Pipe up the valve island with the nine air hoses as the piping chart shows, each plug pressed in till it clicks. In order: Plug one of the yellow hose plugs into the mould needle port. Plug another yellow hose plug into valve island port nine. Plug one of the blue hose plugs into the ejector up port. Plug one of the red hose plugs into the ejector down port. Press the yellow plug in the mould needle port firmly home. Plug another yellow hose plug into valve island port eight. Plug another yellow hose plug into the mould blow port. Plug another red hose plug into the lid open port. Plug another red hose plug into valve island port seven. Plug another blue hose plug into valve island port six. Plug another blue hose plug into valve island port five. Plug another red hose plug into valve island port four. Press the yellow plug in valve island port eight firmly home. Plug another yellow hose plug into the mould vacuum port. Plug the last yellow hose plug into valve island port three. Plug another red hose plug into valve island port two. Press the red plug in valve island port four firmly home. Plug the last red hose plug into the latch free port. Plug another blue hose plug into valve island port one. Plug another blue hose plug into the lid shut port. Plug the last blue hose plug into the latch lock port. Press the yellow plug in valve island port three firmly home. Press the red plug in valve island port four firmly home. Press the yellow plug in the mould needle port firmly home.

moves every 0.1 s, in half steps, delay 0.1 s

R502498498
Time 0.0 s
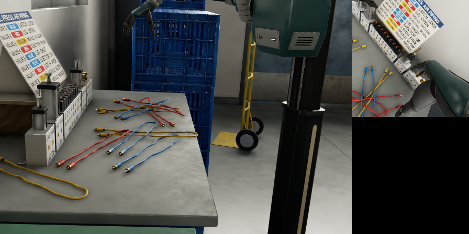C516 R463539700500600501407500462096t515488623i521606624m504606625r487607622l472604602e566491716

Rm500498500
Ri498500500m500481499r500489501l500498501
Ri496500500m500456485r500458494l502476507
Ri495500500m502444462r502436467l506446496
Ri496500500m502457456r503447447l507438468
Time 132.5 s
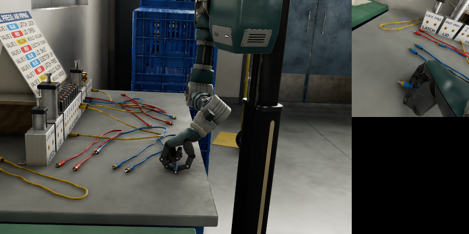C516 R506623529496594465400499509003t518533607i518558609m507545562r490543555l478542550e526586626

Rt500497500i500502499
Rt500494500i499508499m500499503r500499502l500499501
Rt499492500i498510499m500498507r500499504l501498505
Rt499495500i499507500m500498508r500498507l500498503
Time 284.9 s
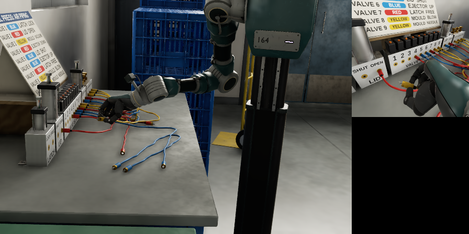C516 R441605585446578468435486575002t517534606i519556608m507545563r490543557l478542551e546571634

R470512577528584499500t504527481i506476480e422552414
R457518568526578495500e411548402
R438524543518556493500e406530417
R427526521510530496500e413512440
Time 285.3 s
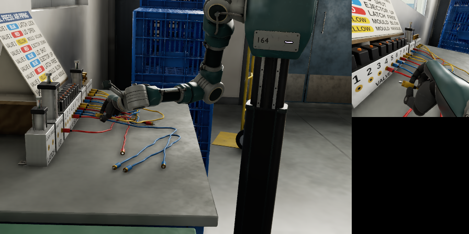C516 R436607603441579516484469594001t517535606i519557607m507545563r490543556l478542551e532579621

R432524507504512498500
R446518501
R470508499
Rt504525483i506476482
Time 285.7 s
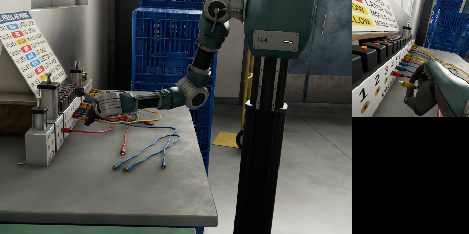C516 R421613608448579532502463593001t517535606i519557608m507545563r490544556l478542551e518581611

Rt504521486i505479485m500500499r499500499l500501499
Rt503517490i504483489m500501498r499501498
Rt502513493i503486492
Rt502512493i503487492r500500499
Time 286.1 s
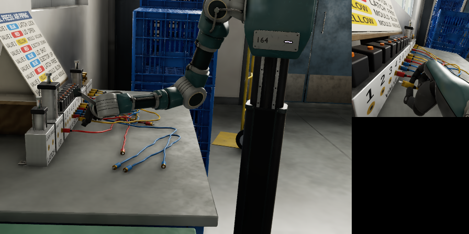C516 R420613608448579532502463593001t518535606i518557608m507545562r490544555l478542550e517581611

Rm500499501
hold
Rr500500501l501499501
hold
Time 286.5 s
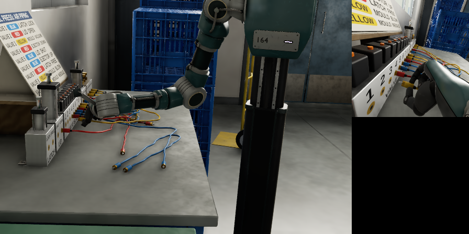C516 R420613608448579532502463593002t518534606i518557608m507545562r490544555l478542550e517581611

hold
R500498500492502496500
R500498500482504491500
R498496498475504487500
R500498498475504483500
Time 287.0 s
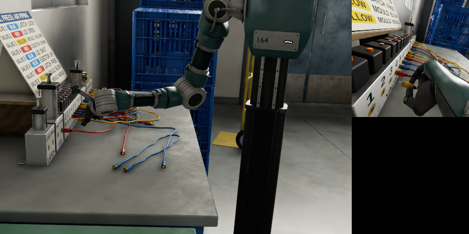C516 R420613608451583527502470596002t518534606i518557608m507545562r490544556l478542550e516581610

R498498498477502485500
R500498498481502487500
R500498500488500493500
R502498500t501514493i503486492m500500501
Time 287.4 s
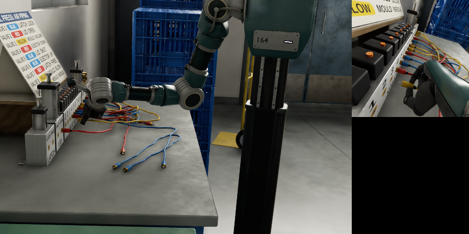C516 R420613607460591514501485599002t518534606i518557608m507545562r490544556l478542550e515581609

hold
hold
hold
R494498500500502502500
